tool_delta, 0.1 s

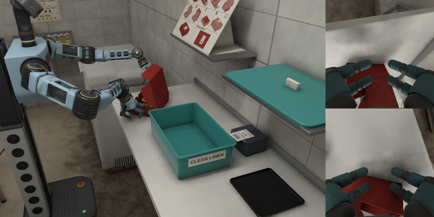R -148 734 1245, 35 90 25, -91 26 31, 41, tips 19 -29 113, 19 28 113, -19 28 113, -19 -28 113. L -56 692 1559, 48 80 -37, 87 -39 30, 27, tips 18 22 109, 19 -22 109, -19 -22 109, -19 22 109. Base. Camera 1602, -1 48 87, 100 1 0

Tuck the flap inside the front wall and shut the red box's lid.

R497500501501498499499t500500500i500500499m500500500r500500500 L498493514501500526499t500501500i500500500m500500500r500499500 B500500500
